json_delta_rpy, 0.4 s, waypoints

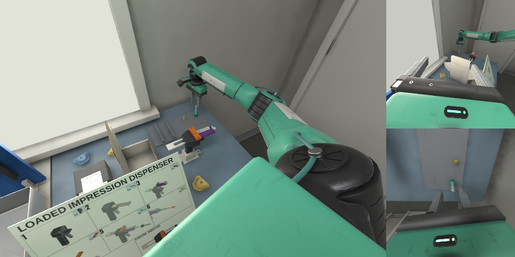R 676 -543 112, 0 2 -100, 100 -1 0, 40. L 554 200 434, 33 -93 -17, -94 -30 -17, 110. Base. Head -40 47. Camera 117 -52 697, 52 -44 -73, -64 -77 0

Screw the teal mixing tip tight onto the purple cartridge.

{"right": {"position": {"x": 7.2, "y": -7.0, "z": -5.7}, "rotation": {"roll": -0.8, "pitch": 0.3, "yaw": 3.8}}, "left": {"position": {"x": -0.1, "y": 0.1, "z": 0.0}, "rotation": {"roll": 0.0, "pitch": -0.1, "yaw": 0.0}}, "base": {"forward": -0.1, "left": 0.0, "turn_left": 0.0}}
